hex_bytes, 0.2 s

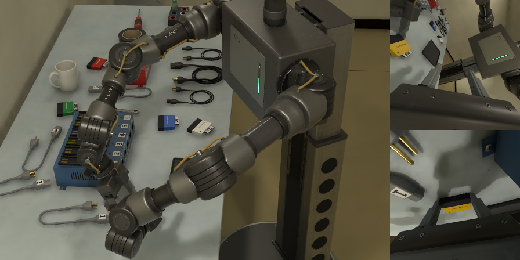R -238 1364 1422, 48 87 -13, 26 1 97, 69. L -134 1206 1293, 37 12 92, 59 -79 -14, 62. Base. Camera 2182, -2 61 79, 100 3 0

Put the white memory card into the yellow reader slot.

80E7F98038008008007608008008008008008006FA800800800
